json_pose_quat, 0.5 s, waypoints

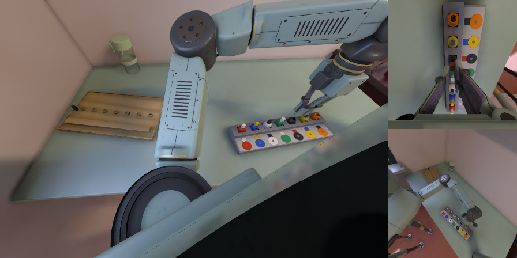R 312 -481 103, 0 0 -100, -96 27 0, 9. Base. Head -27 57. Camera 218 -32 428, 48 -24 -84, -45 -89 0
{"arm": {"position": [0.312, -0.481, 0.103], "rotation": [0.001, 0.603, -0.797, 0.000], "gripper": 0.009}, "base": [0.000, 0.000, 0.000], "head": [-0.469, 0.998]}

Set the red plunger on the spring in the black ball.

{"arm": {"position": [0.312, -0.481, 0.079], "gripper": 0.000}, "head": [-0.465, 1.000]}
